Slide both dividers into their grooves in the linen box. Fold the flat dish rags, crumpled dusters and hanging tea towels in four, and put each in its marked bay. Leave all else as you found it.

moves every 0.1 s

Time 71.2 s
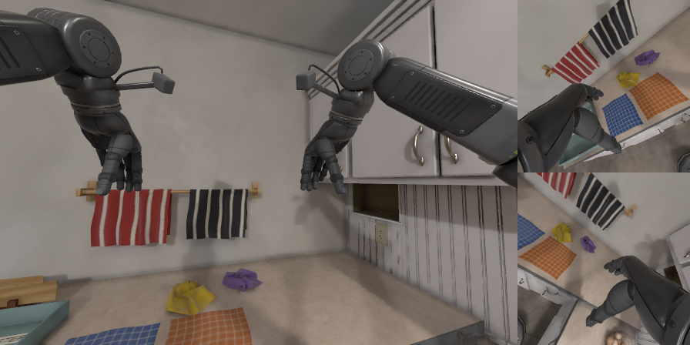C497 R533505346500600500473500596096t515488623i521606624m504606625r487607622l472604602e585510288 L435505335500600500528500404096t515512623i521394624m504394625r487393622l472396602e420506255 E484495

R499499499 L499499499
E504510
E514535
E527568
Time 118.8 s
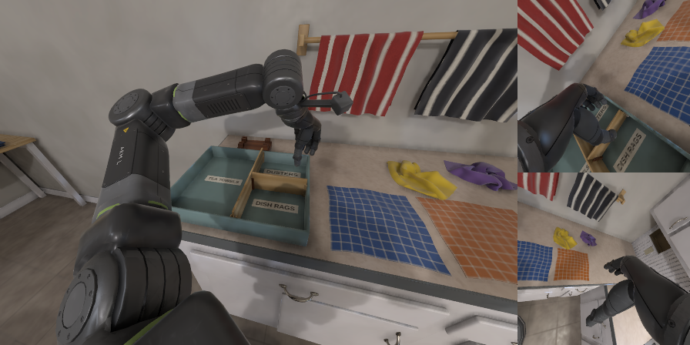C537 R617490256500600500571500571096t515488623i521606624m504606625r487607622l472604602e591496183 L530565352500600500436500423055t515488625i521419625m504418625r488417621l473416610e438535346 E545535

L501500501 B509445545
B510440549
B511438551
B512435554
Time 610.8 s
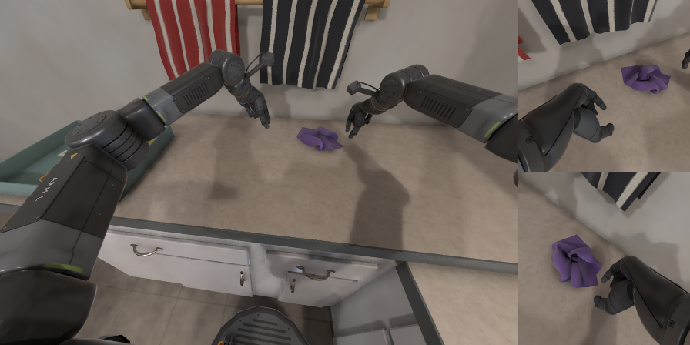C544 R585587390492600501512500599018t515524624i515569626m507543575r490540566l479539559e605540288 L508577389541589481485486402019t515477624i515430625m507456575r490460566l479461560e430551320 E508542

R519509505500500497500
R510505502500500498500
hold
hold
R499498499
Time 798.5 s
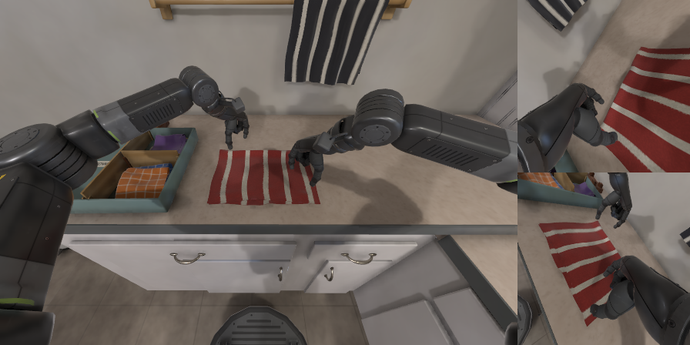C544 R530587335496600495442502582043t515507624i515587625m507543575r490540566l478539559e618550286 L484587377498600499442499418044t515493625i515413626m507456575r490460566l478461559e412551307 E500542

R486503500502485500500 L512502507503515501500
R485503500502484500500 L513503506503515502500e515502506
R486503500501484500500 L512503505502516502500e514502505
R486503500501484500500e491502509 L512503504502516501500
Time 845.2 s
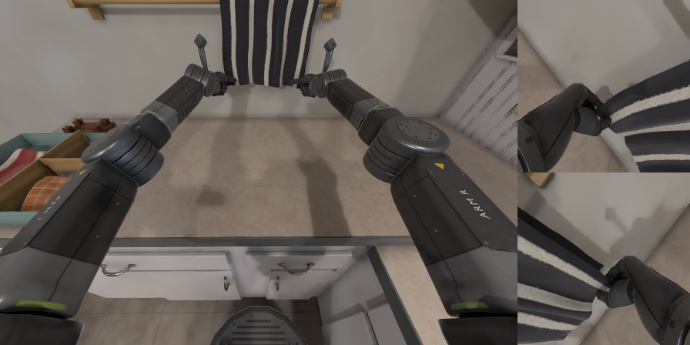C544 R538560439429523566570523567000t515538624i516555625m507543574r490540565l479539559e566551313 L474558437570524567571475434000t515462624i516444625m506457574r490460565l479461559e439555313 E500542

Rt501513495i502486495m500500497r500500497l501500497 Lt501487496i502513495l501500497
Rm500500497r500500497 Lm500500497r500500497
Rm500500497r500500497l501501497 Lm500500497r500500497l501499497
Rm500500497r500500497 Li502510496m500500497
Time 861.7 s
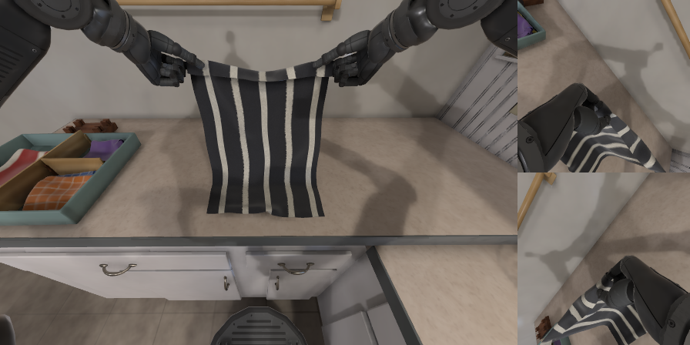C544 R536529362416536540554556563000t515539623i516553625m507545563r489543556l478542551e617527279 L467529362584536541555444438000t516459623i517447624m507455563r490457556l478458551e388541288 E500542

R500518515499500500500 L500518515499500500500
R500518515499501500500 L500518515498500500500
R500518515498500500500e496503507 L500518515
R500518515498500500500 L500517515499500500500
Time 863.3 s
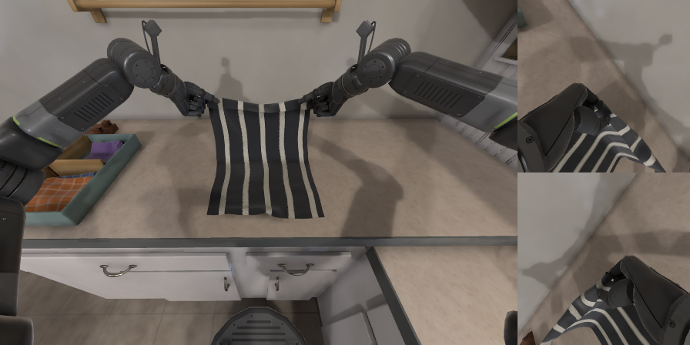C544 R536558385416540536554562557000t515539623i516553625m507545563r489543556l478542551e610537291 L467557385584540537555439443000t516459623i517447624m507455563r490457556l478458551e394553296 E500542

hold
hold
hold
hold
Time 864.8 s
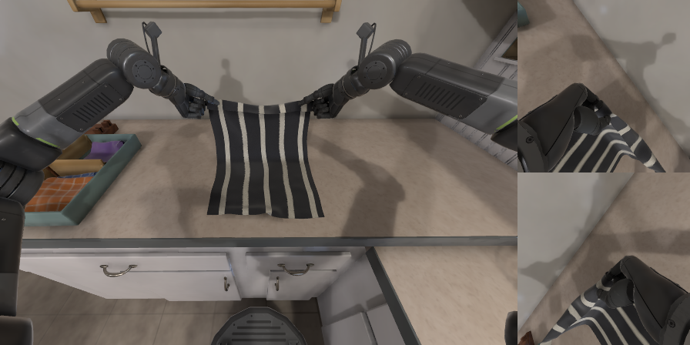C544 R536558384416540536554562556000t515539623i516553625m507545563r489543556l478542551e611537291 L467558384584541537555438444000t516459623i517447624m507455563r490457556l478458551e393553295 E500542

R503505483495501500500 L501507483495500499500
R502507481494501500500 L501508481494500499500
R502508480494500500500 L501509480493500500500
R502510479494500500500 L501510480493500500500
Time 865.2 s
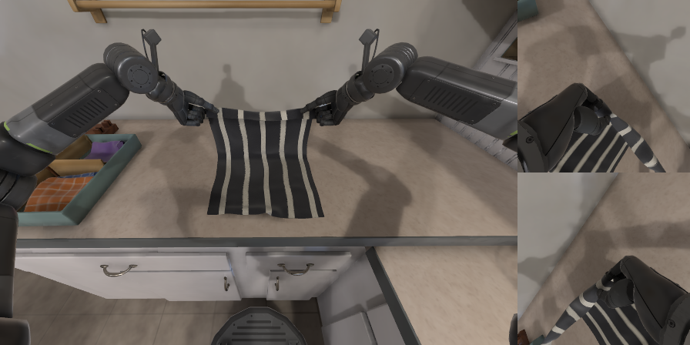C544 R537562376416543533554567551000t515539623i516553625m507545563r489543556l478542551e613538288 L467562376584543533555433450000t516459623i517447624m507455563r490457556l478458551e391554294 E500542

R501510478494500500500 L501511479494501500500
R501511478494500499500 L501511479494501500500
R501511479495500500500 L501510480495501500500
R501511480495500500500e507500492 L501510480495501500500
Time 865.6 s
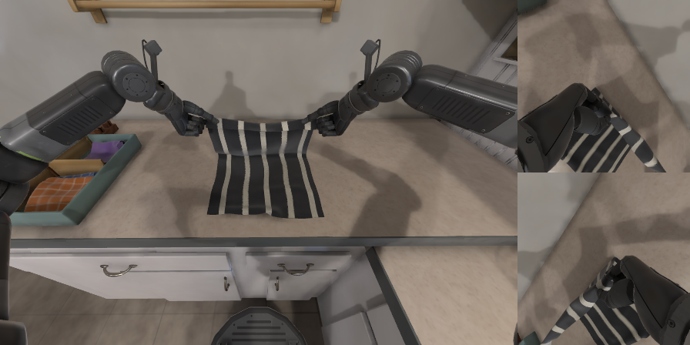C544 R537567368416546530555570545000t515539623i516553625m507545563r489543556l478542551e616539286 L467567369584545530554429454000t516459623i517447624m507455563r490457556l478458551e389555292 E500542

R501511480494500500500 L501511480495500500500
R501510479494500500500 L501511480494500501500
R501511479494500500500 L501511480494500500500e494499494
R501511479494500500500 L502511480494501500500
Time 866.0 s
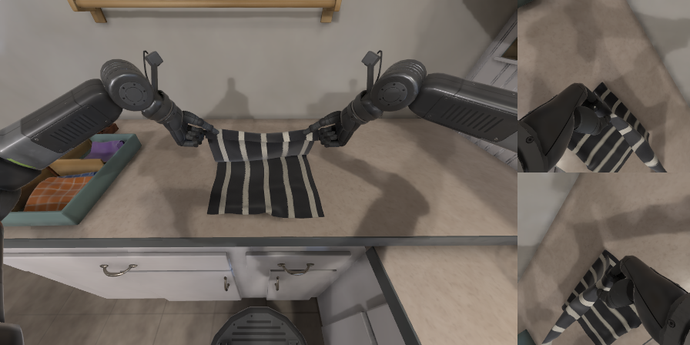C544 R538570361416547527555573540000t515539623i516553625m507545563r489543556l478542551e619539282 L468571362584548526554427459000t516459623i517447624m507455563r490457556l478458551e386556289 E500542

R501511479494500500500 L501510480494501500500
R501511479495500500500 L500511480494501500500
R500511479495500500500 L501511480494500500500
R501512479494500500500 L501512480494500500500
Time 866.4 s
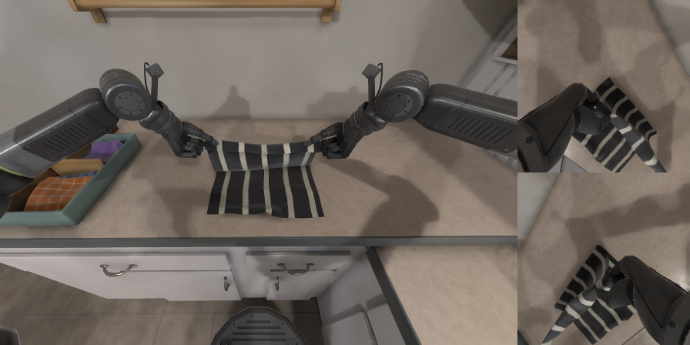C544 R538576353416549524555576534000t515539623i516553625m507545563r489543556l478542551e622541280 L468576353584549522554423466000t516459623i517447624m507455563r490457556l478458551e384557287 E500542

R501512480494500500500 L501512480494500500500
R501512481494500500500 L501512481494501500500
R500512481493500500500 L501512481494501500500
R501513481493500500500 L501513482494501501500
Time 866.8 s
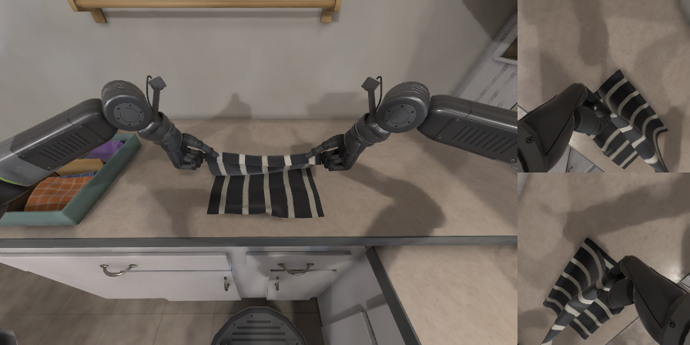C544 R538581345416551519555579527000t515539623i517553625m507545563r489543556l478542551e623543278 L469581346584551517554421472000t516459623i517447624m507455563r490457556l478458551e382558285 E500542

R501514481493500500500e504502495 L500513482493500501500
R501514482493500500500e503502496 L501514482493500500500
R501514483493500500500e503501496 L501514483493500500500
R501516483493500500500 L501516483493501500500
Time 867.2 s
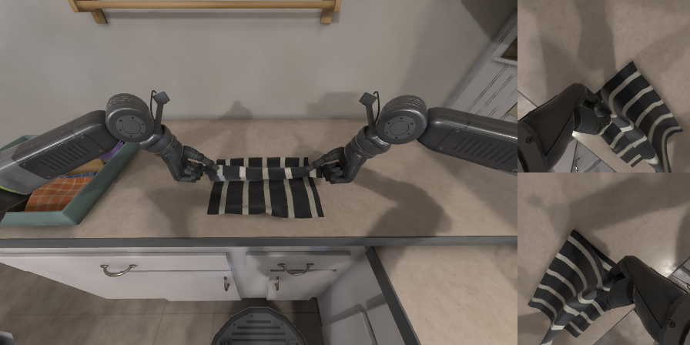C544 R539587339416553515555581519000t514539623i517553625m507545563r489543556l478542551e625544276 L469587340584553512554419479000t516459623i517447624m507455563r490457556l478458551e381560284 E500542

R500516483493500500500 L501515484493501500500
R500516483493500500500 L500516484493501500500
R501515483493500500500 L501516484493500500500
R501515483493500500500 L501516484493500500500
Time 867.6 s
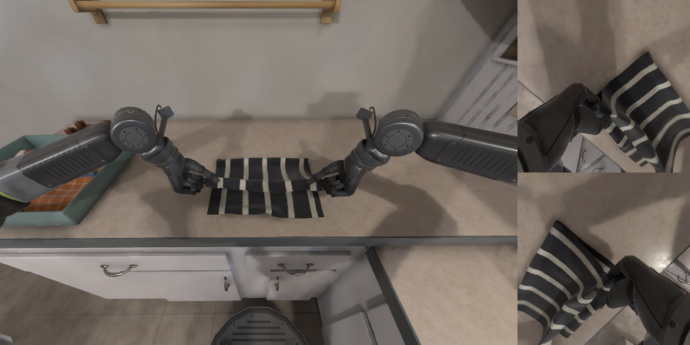C544 R539594332416554510555583512000t514539623i517553625m507545563r489543556l478542551e626546275 L469594334584553507554417486000t516459623i517447624m507455563r490457556l478458551e380562283 E500542

R501516483493500500500 L501516484493500500500
R501515484494500500500 L500515484494501500500
R501513486495500500500 L500513486494501501500
R500511488496500500500 L500511488495500501500
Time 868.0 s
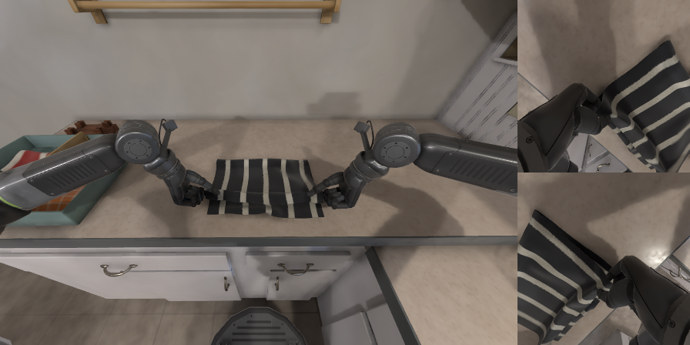C544 R539600327416554506554584505000t514539623i517553625m507545563r489543556l478542551e627548274 L469600328584554502554416493000t516459623i517447624m507455563r490457556l478458551e380564281 E500542

R500508491497500500500 L501508491497500500500
R500504494498500500500
hold
L499499499
hold
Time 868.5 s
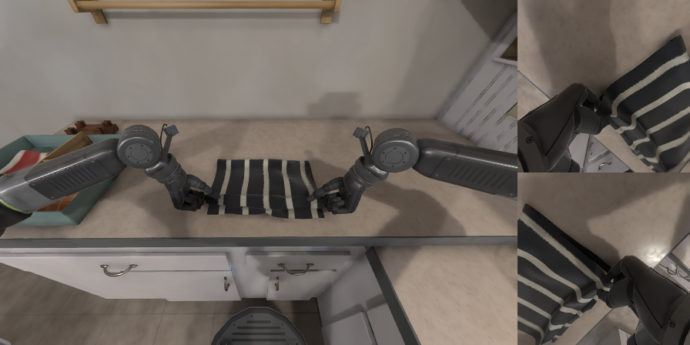C544 R539602325416554505554584503000t514539623i517553624m507545563r489543556l478542551e627549274 L470601326584554501554416495000t516459623i517447624m507455563r490457556l478458551e379565281 E500542

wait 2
R500500499 L500500499499500500500
R501501498 L500501498
R501502498499500500500 L501502497
R501502498 L501502497
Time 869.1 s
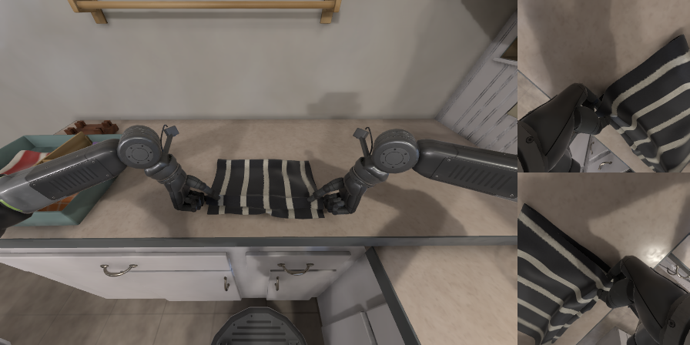C544 R540602324416554504554584503000t514539623i517553624m507545563r489543556l478542551e627549273 L470602326584554500554416495000t516459623i517447624m507455563r490457556l478458551e379565281 E500542

R501502498 L500502498499500501500
R501502497 L500502498
hold
hold
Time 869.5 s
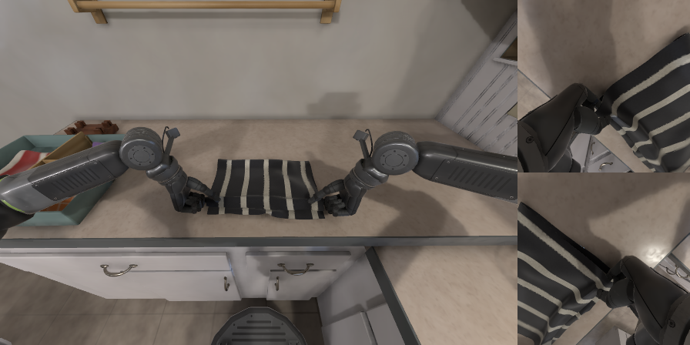C544 R540603324416554504554584502000t514539623i517553624m507545563r489543556l478542551e628550273 L470603325584555500555416496000t516459623i517447624m507455563r490457556l478458551e380566281 E500542

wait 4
Ri502489496 Lt501489496i502511496
R500499499499500500500t502511496i502490496
Rt502508498i501493498m500500502r500499502l500499501 Lt500493497i500507497m500500502r500501502l500501501
Rt501501500i500501500m500499505r500499504l501499503 Lt499501500i499499500m500500506r500502505l501502505
R500499500t501495501i499507501m500497508r501497507l501498507 L499499499t499507501i498493501m500501510r500504507l501502508
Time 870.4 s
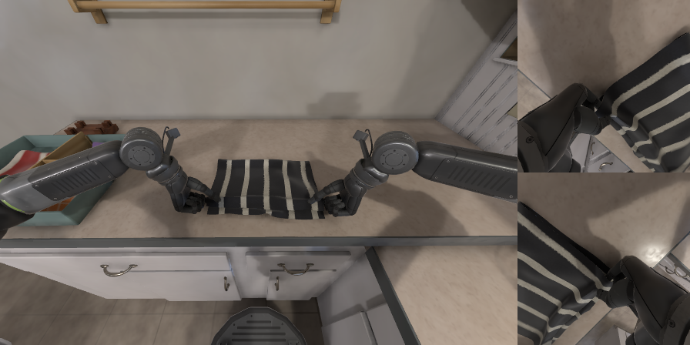C544 R540603324416554504554584501000t514539624i517553625m507545565r490542558l478541552e628550273 L470603325584555500555416496000t515460623i516446624m507455565r490458558l478460552e380566281 E500542

Rt501496501i499506501m500499509r500498508l501499505 L499499499500500499500r500502508
R501499499t501491501i499510501l500499502 Lt500510501i499491501r500501505
Rt500497500i499503500r500500502l500500502 L499499499t500504500i499496500m500500502r500499503l500500502
R501499498t500494500i499506500m500500502r500500502 L498499499t500506500i499495500
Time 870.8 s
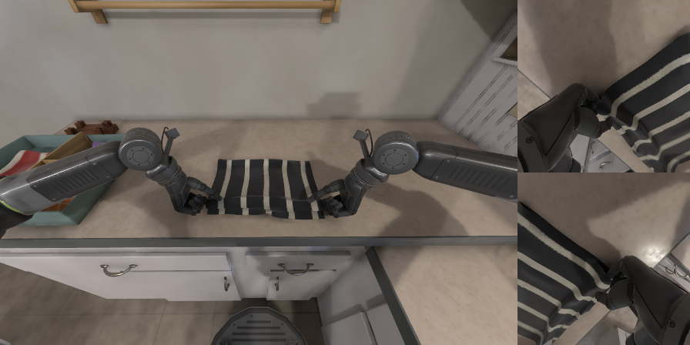C544 R540603324416554504554584501006t515532625i516562626m507544573r490540565l478540557e628550273 L470603325584554500554416496007t515469624i516438625m507456573r490460565l479461559e379566281 E500542

R502499498r500500501 L497499498t500503500r500500501
R506499495i500503500l500500501 L494499495
R510498491t500499500 L491499491t500502500i500498500
R513498487500500499500t500499500i500501500 L487499488t500501500
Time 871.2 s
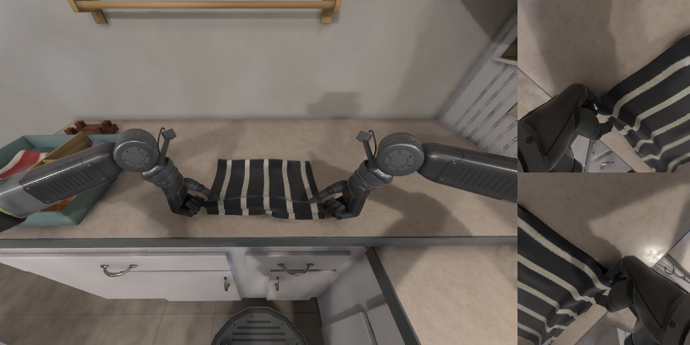C544 R542603322416554504554584501011t515529625i515565626m507543575r490540566l478540559e629550270 L468603324584554500554416496011t515472624i515435625m507456574r490460566l479461560e378565278 E500542

R514498486t500498500i500502500l501500501 L485499487501500501500t500502500i500497500
R515496488500500496500t500497500i500503500 L485496488501500504500t500503500i500497500
R514492490500500493500t500498500i500502500l501499501 L486493490500500507500i500497500
R509489493500500491500t500497500i500503500 L491489494500500508500t500503500i500498500
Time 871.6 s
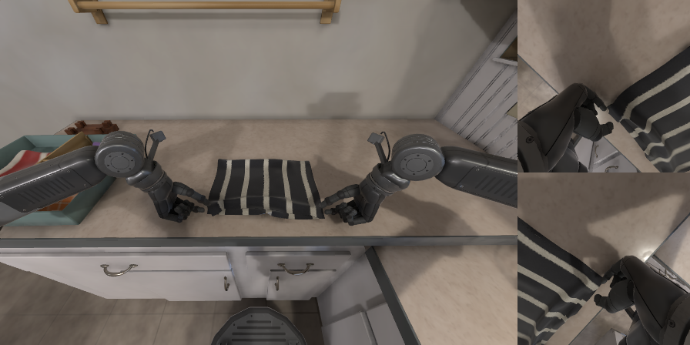C544 R548602318419558504558581502014t515526625i515567626m507543575r490540566l479540559e632550265 L462602320582558500558419495015t515474624i515432625m507456574r490460566l479461560e374564274 E500542

R504488497499501491500 L496488497500500509500
R500486500499500491500 L500486500500500509500t500501500
R499484501499500492500e492485512 L500484501500499509500e509487515
R499483502500500492500 L501483503500499508500
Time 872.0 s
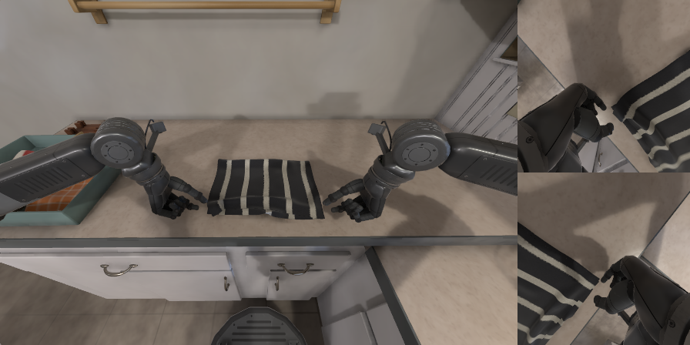C544 R549597317426567503567574501017t515524625i515569626m507543575r490540566l479539560e630546268 L460597319574567501567426496017t515476624i515431625m507456574r490460566l479461560e377560278 E500542

R499483503500500492500 L501483503500500508500
R498484504500500493500 L502485503500500507500
R498487504500500495500 L501487503500500505500
L501492502
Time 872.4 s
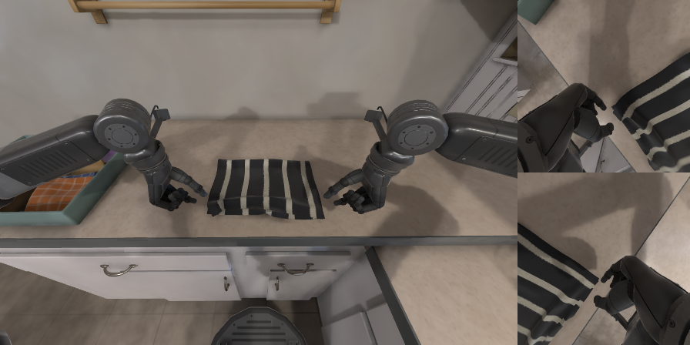C544 R549592319433574504574567501017t515524625i515569626m507543575r490540566l479539560e627541273 L461592320568574501574432496017t515476624i515431625m507456574r490460566l479461560e380556283 E500542

R500497500
hold
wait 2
R499499500 L499500500
R499500500
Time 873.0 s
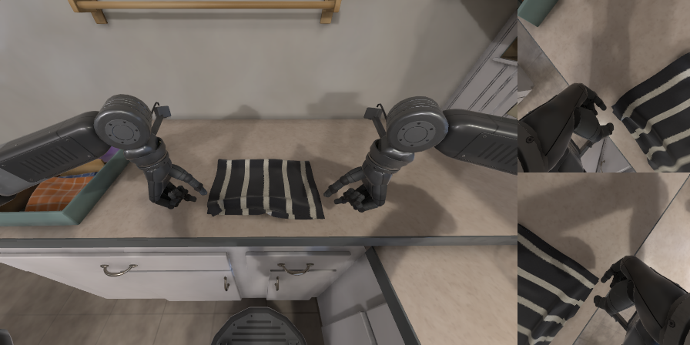C544 R549591319433574504574567500017t515524625i515569626m507543575r490540566l479539560e626541273 L461591321567574501574433496017t515476624i515431625m507456574r490460566l479461560e381556284 E500542

L499500500
R500500500
hold
hold
R500498500501498498500 L500498501501502502500i500499500
